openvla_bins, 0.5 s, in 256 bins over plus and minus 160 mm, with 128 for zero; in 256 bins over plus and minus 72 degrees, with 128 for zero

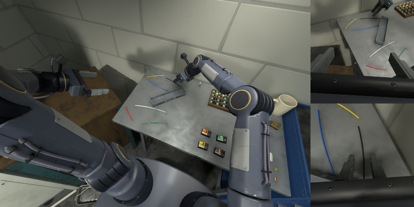R 138 -152 845, -38 17 91, 71 -57 41, 30. L -239 -89 579, 66 -11 74, 60 66 -45, 110. Camera 644, 0 -58 -81

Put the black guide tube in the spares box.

126 129 133 128 128 128 69 128 128 128 128 128 128 255
